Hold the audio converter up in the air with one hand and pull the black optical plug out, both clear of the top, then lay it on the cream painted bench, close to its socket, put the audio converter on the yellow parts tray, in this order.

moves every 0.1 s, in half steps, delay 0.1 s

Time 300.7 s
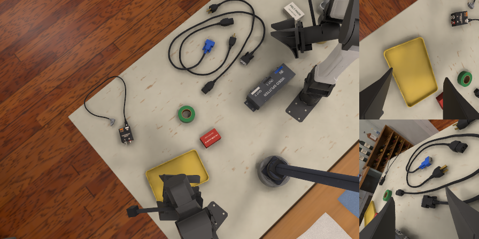C574 R566736398405531504523564574075 L473725265470587538516465592075

hold
R495500497504498499500 L496502503500496498500
R489498492508494501500 L493504507501490496500
R479498485516488499500 L486506514501480494500
R468498477524480498500 L477506524502470489500
R461498472530476499500 L473508531504462487500
R456498469535472501500 L469508531506458487500
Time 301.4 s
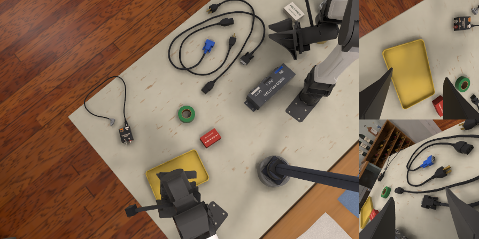C574 R563736395405531500519557580075 L472726267470589536506464593075

R454498467535472501500 L469508531506454487500
R454498467534472499500 L467508532504454487500
R454498467534472499500 L467508534504454485500
R456498467534472499500 L467510532502454486500
R456498467534472499500 L469510531504454485500
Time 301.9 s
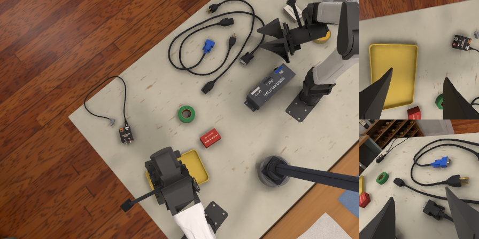C574 R553736389407534488501535594075 L466729274471591530474463589075

R456500467536472498500 L469508531504454487500
R454500469536472498500 L469508533504456485500
R454500469534472499500 L467510536504456485500
R456500469534472499500 L469510533504454485500
R458500466534472499500 L471510533504454485500
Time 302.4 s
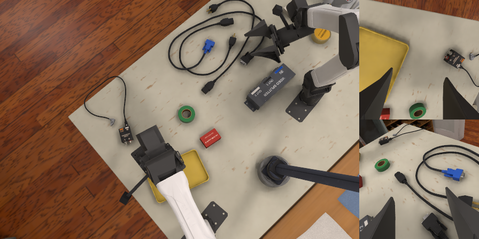C574 R543735382411539478480510598075 L459731281473594522443466574075

R458500468534472497500 L473510535504456485500
R457498470536472498500 L471510533503456483500
R457498472536472498500 L473512533503456483500
R455498475536472498500 L473512533503456483500
R455498473536470498500 L473512533503456483500
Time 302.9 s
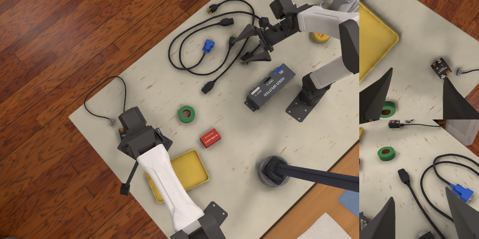C574 R534735375417547470460486591075 L453734289478596517418472550075

R457498472536470498500 L473512533503456483500
R457498470536470498500 L473512533503456483500
R457500470534472499500 L475512534503458483500
R457500470534472499500 L473514535503458483500
R457500470534472499500 L473516535503458483500
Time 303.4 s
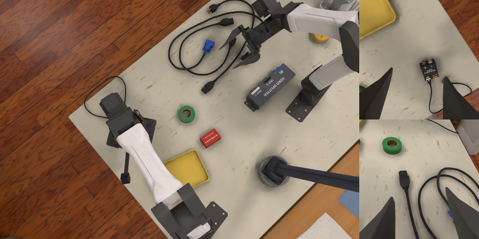C574 R525735369424556467442465573075 L447736296485598514404482521075

R461500474530476499500 L471516535503456483500
R469500481524480500500 L471512535503456483500
R480500487516488499500 L471514533503456483500
L471518531503458483500
R495502497504496499500 L478530526502466486500
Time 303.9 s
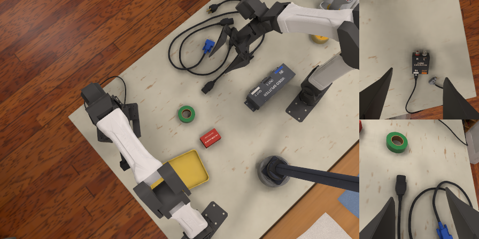C574 R518735364430563467431453555075 L441739304492599514401493489075

R498502500 L485540521
L496538511499490494500
L495524505
hold
hold
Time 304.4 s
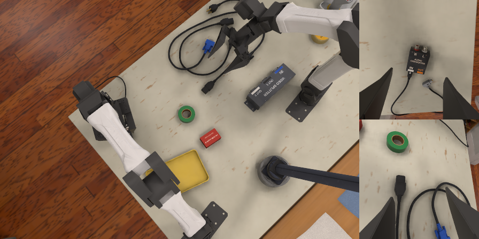C574 R517735363431564467430452553075 L438745308496599514403500474075

L500508498
L500524500498500500500
L502544502499500504485
L502566502497500507500
L505578503497502507500
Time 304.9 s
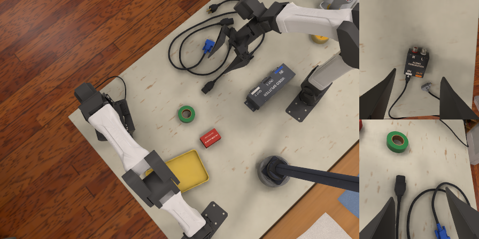C574 R517735363431564467430452553075 L438750308494599513403498475060

L503570508499502506500
L499558506
L499546504
L501538504
L500528502
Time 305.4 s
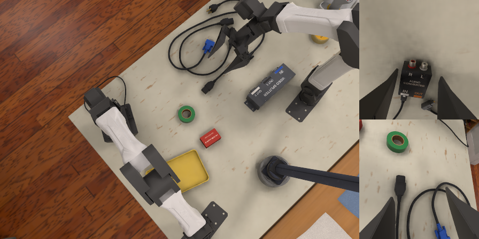C574 R517735363431564467430452553075 L438762309491599513403495476060

L502518500
hold
L502506498498500500460
L502506500498500500460
L502506500500500500460
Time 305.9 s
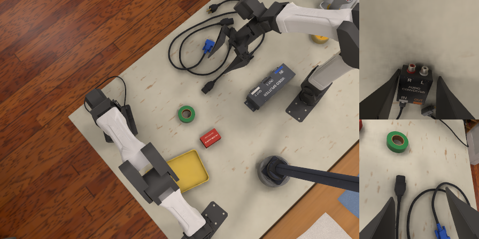C574 R517735363431564467430452553075 L438764310491599513403495476044

L502506498500500500490
L502506500498500500490
L502506500498500500490
R496500499
R489498492505496503500
R475496484511490508500 L502504498
R457492470518484513500 L504494499500500498500
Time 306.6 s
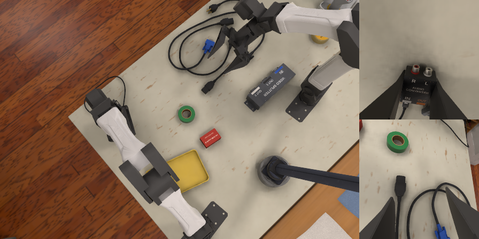C574 R517735363431564467430452553075 L438764310491599513403494476039

R443490461523478519460 L506480501501498496500
R434488456528474522460 L511464502501498496500
R430490455528472524466 L513448508505496493500
R428490453530472525500 L524436508512490488500
R425490451530472525500 L543432513517486479500
